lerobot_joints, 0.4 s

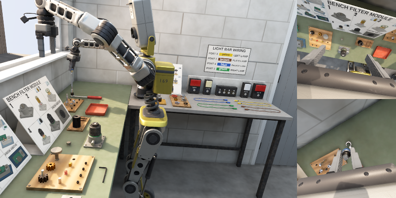R joints 107 45 -108 60 -84 78 -151, 600 -390 232, 24 -7 -97, -27 -96 0, 22. L joints 140 33 -125 58 -53 108 -161, 486 296 448, 0 0 -100, 0 -100 0, 110. Torso joints 470. Base. Camera 68 1300 605, -5 -95 -32, -100 2 9
{"right_j1.pos": 107.2, "right_j2.pos": 45.2, "right_j3.pos": -108.3, "right_j4.pos": 59.8, "right_j5.pos": -83.8, "right_j6.pos": 78.3, "right_j7.pos": -150.7, "right_grip.pos": 20, "left_j1.pos": 140.0, "left_j2.pos": 32.5, "left_j3.pos": -124.9, "left_j4.pos": 58.4, "left_j5.pos": -53.4, "left_j6.pos": 108.2, "left_j7.pos": -161.0, "left_grip.pos": 100, "t1.pos": 470.2, "forward.pos": 0.0, "left.pos": 0.0, "turn_left.pos": 0.0}

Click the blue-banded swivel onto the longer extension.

{"right_j1.pos": 106.4, "right_j2.pos": 45.7, "right_j3.pos": -108.5, "right_j4.pos": 60.9, "right_j5.pos": -84.5, "right_j6.pos": 76.9, "right_j7.pos": -150.0, "right_grip.pos": 0, "left_j1.pos": 140.0, "left_j2.pos": 32.5, "left_j3.pos": -124.9, "left_j4.pos": 58.4, "left_j5.pos": -53.4, "left_j6.pos": 108.2, "left_j7.pos": -161.0, "left_grip.pos": 100, "t1.pos": 470.2, "forward.pos": 0.1, "left.pos": 0.0, "turn_left.pos": 0.0}
